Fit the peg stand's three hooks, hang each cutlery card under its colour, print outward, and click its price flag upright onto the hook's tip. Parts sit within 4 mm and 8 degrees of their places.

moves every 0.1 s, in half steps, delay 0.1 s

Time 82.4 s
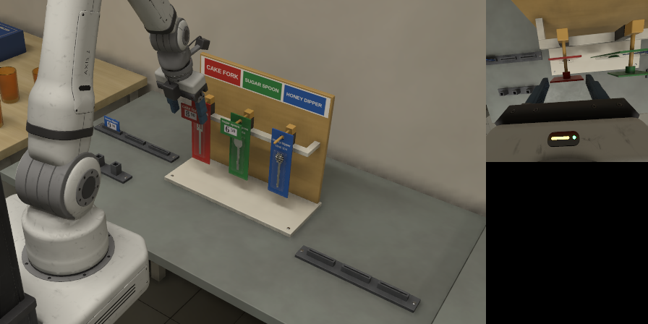C533 R477683569516596524583500444073e442561493

R451508493
R446518524
R437532553
R431538570498498502500
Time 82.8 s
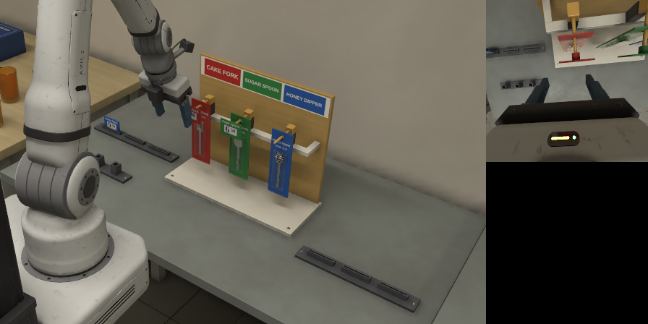C533 R468684567516596524583500444073e439560492

R426542576
R426542578
R426542580
R428540584
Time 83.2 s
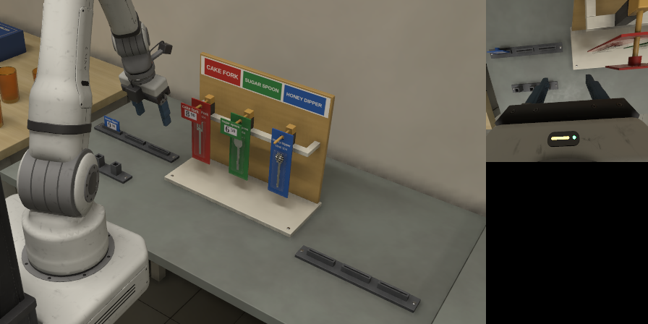C533 R453692582516596523583500445073e436565507

R431540586
R435540587
R437540589500500502500
R441538593
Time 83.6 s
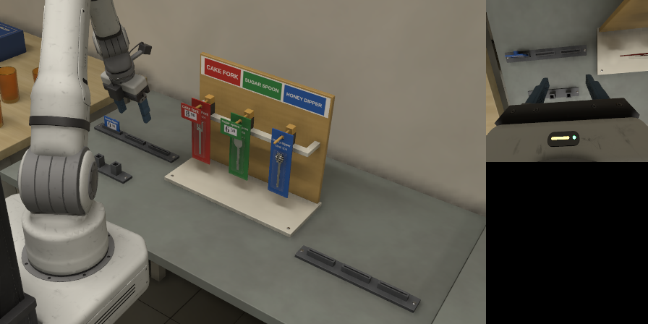C533 R439700599516596523583500445073e431574523

R444538594
R446538594
R445538592500500500500
R449536588
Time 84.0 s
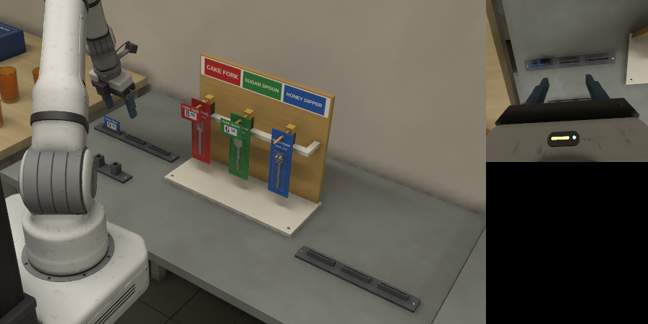C533 R427708617515596522583500445073e425587537

R457538573
R470540555
R481538532
R492532515
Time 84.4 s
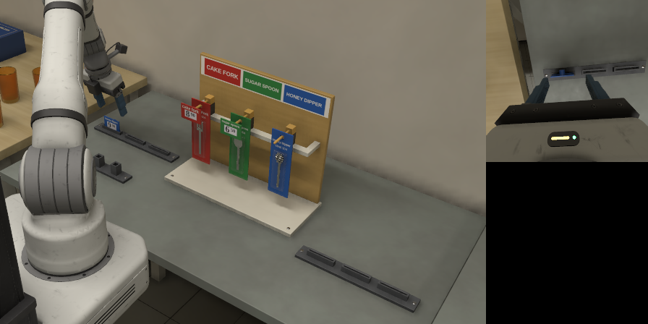C533 R419717632515596522583499444073e420601548

R498518502
hold
hold
hold
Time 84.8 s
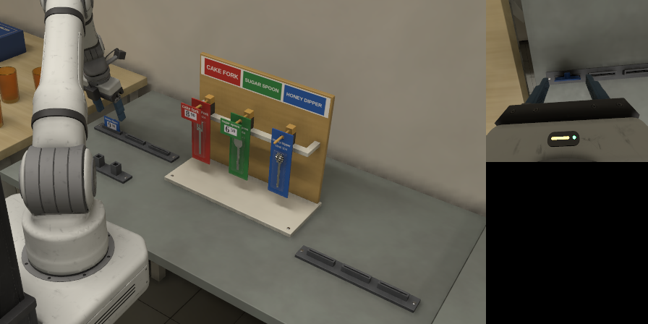C533 R417721634515596522583500444073e419605550

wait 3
R500508500
R502518500498500502500
R502534500
R502542502
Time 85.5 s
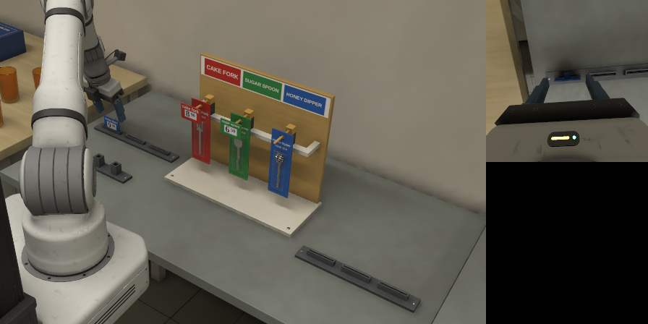C533 R418723634515596522583500445073e419605551

R500540500
R500526502500498500500
R500512500
hold
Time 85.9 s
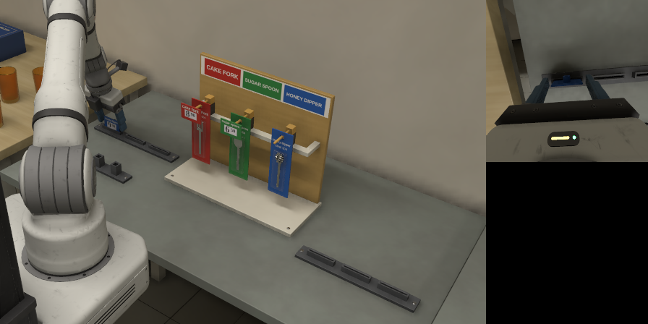C533 R418730634514597521583500445073e419610553

hold
R500498500500500500460
R500498500500500500460
R500500500500500500460
R500500498500500500460
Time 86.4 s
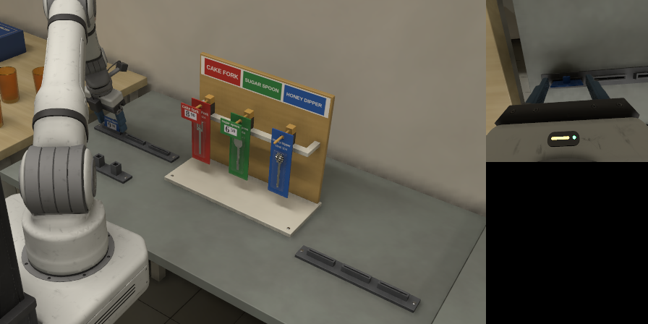C533 R418730634514597521584500445070e419610553

R500500498500500500460
R500500500500500500490
R500500500500500500490
R500500500500500500490
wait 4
R500486500
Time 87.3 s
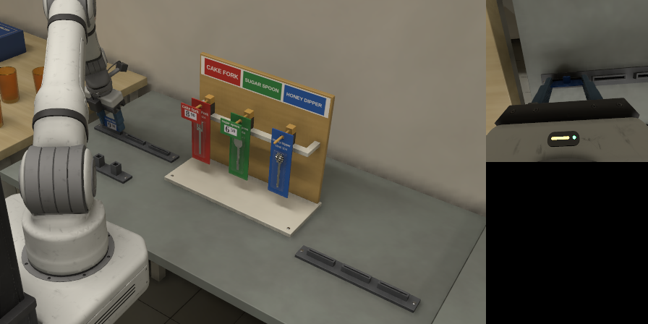C533 R418730634514597521584500445057e419610553

R500472500
R502450498
R505440491
R516440476
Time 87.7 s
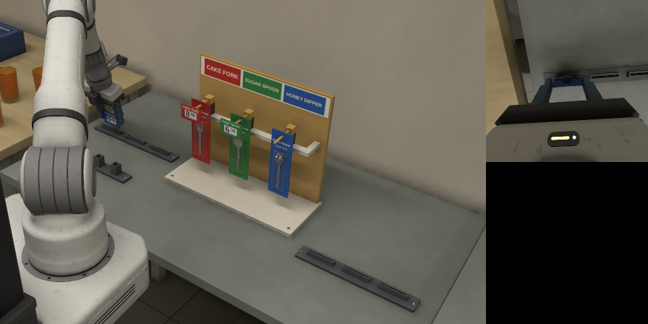C533 R418724634514597522584500445057e419607552

R530450457
R544456437
R554458424
R561458415
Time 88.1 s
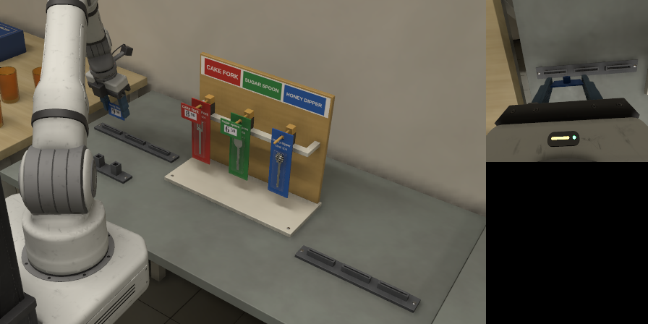C533 R425714625514597522584500445057e423596544

R563458411
R563458411
R563458411
R563458411
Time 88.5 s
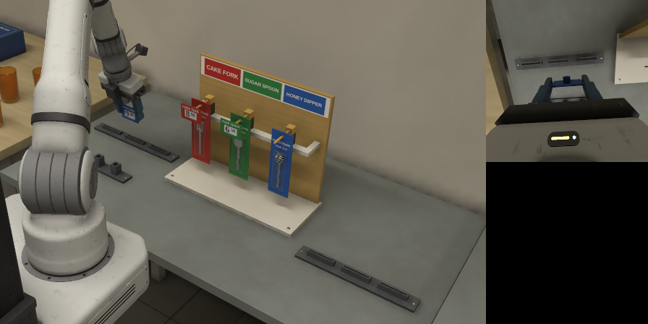C533 R437705607514597522584500445057e429582532

R563460413
R565460413500500498500
R567462414
R571466414
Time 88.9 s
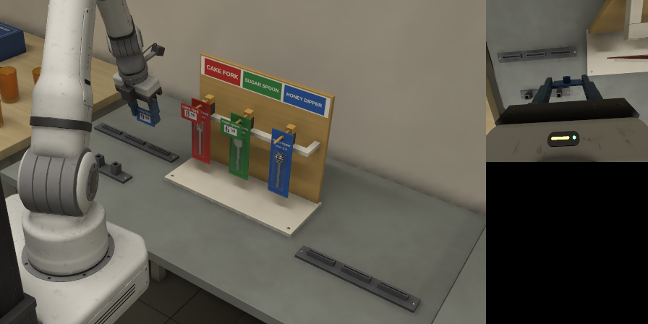C533 R450697590514596522584500445057e435571517

R574468418500502500500
R578472419
R580474419
R582478421500500498500
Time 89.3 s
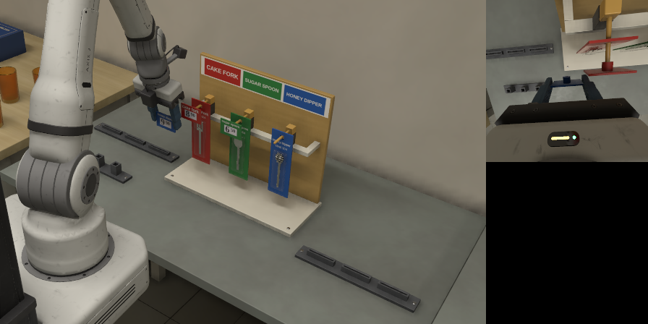C533 R466691573514596523584501445057e440564503

R584480423
R589484426
R591486428
R593488430500500498500
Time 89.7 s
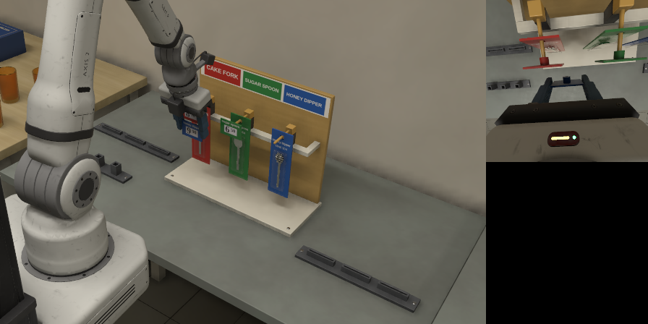C533 R483687558514596523584501445057e444560491

R593490432
R595490432
R596492434
R594492436
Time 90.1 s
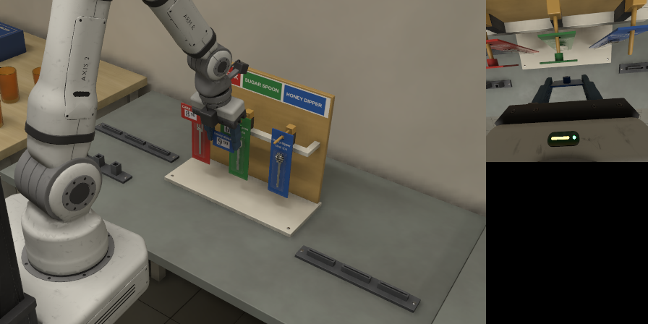C533 R502685544515596523584500445057e449559485

R588492440500500500500
R578494458
R566496477
R546498499500500498500
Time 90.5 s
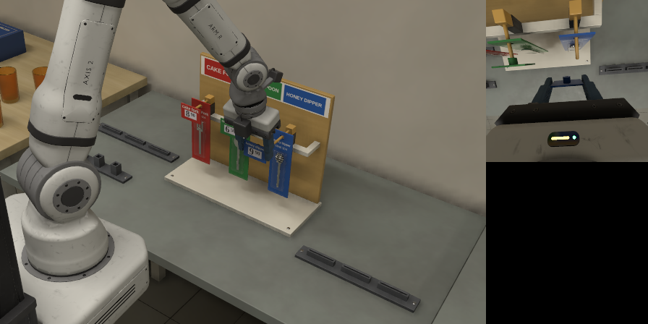C533 R518684534514596524584501445057e455560482

R530498513
R513498513
hold
hold
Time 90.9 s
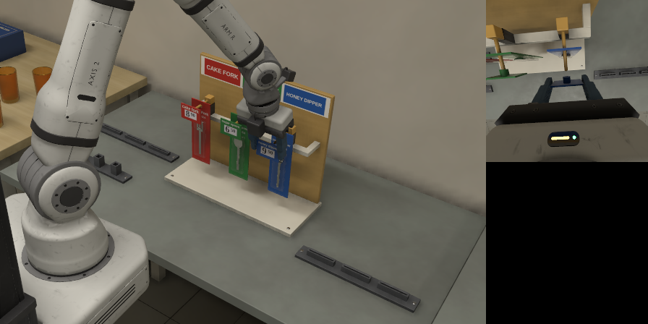C533 R524683535515596524584500445057e459562484

hold
hold
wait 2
R505498506
R509496513500502498500
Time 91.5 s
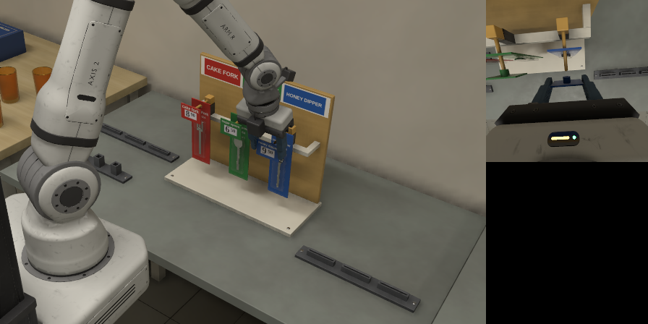C533 R524683535515596524584500445057e459562484

R512498515
R510500515
R512498515502500500500
R514498519
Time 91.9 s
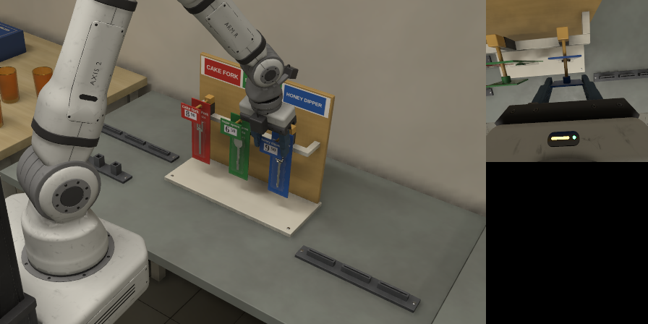C533 R525683538516596523583500445057e460562485

R514502523
R510500515
R507500509
R502502504
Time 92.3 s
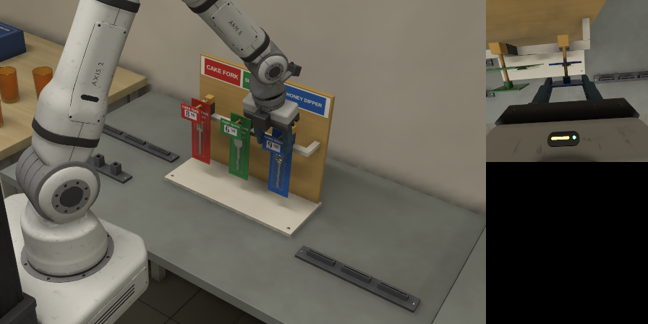C533 R527682540515596523583500445057e462563487

R500502498
R498502496
R497500494
R498500496
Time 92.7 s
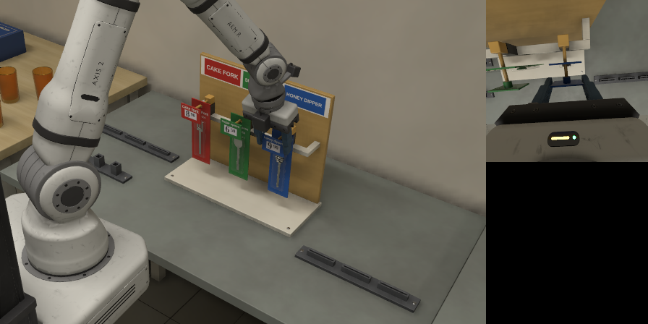C533 R527683540516596524583500445057e461563486

hold
hold
R498500496498500500516
hold
hold
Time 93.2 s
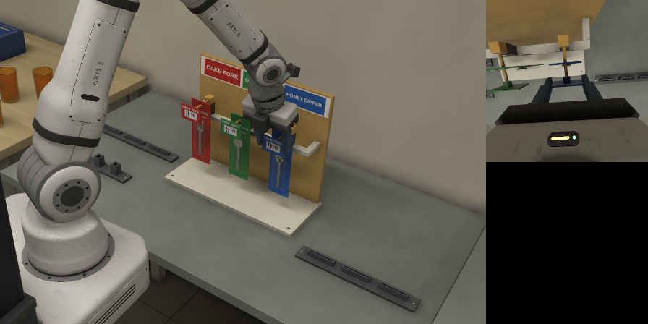C533 R527683540517596524583500445057e461563486

hold
hold
hold
hold
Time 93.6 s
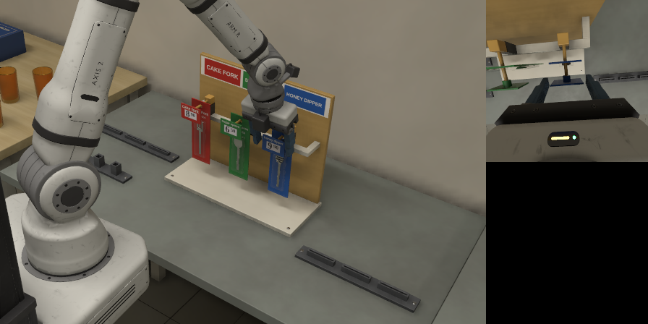C533 R527683539516596524583499445073e461563486

hold
R493498491
R486496481
R472490465
R461484456500500500537
R447472459
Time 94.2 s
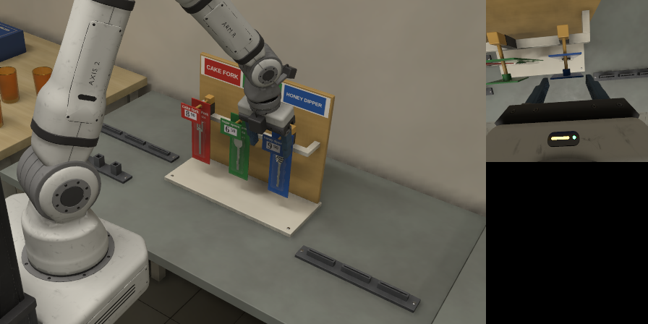C533 R524682536517596524583499445073e458561483

R437460472
R434454485
R438454488500500502500
R453464493
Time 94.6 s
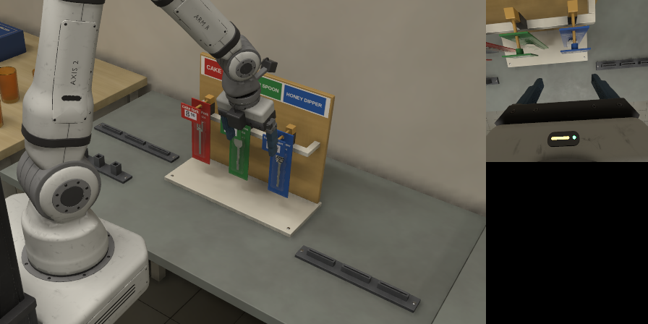C533 R512675530517596524583499445101e445557475

R470478497
R486492499
hold
hold
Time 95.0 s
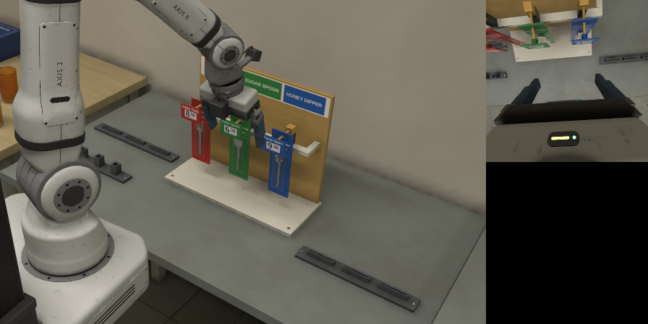C533 R505670529516596524583500445110e437556470

hold
hold
hold
R500498500
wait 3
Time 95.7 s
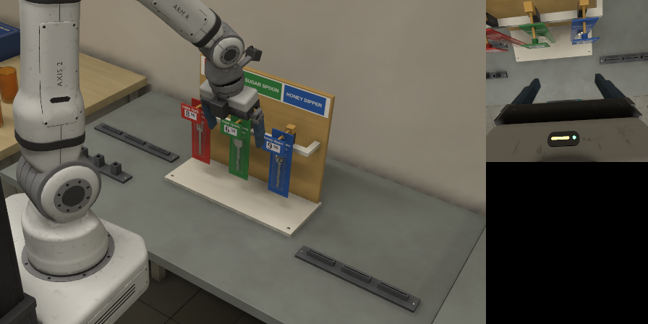C533 R505670529516596524583500445110e437556470

hold
hold
hold
hold
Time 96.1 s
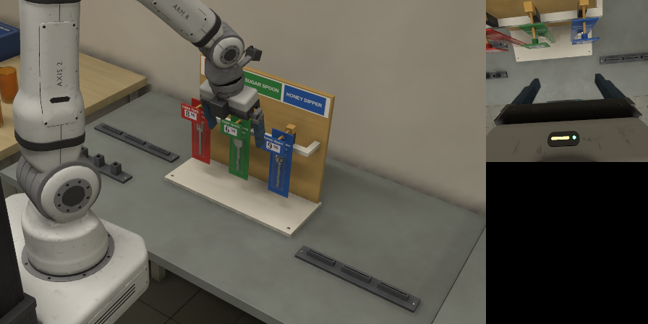C533 R505670529516596524583500445110e437556470

hold
hold
hold
hold
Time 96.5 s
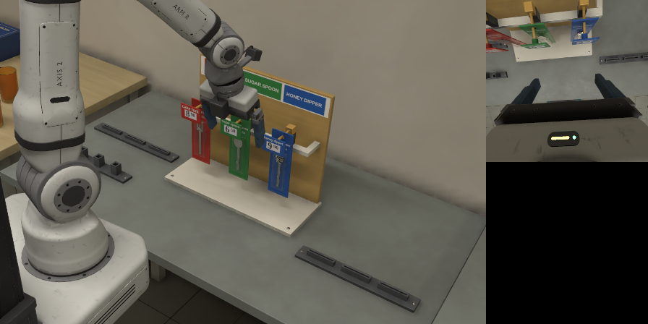C533 R505670529516596524583500445110e437556470

done
